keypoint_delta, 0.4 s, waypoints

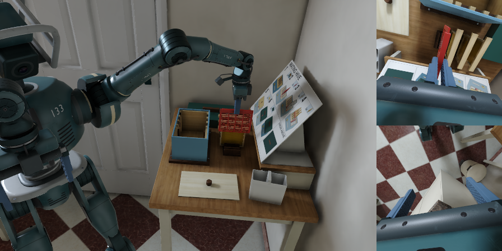R -305 419 394, 0 100 0, 75 0 66, 110. L 205 536 944, 0 100 0, 9 0 100, 9. Base. Camera 762, 1 54 84, 100 -1 0

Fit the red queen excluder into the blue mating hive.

R500500500 L437455509499500491500500508 B500500499
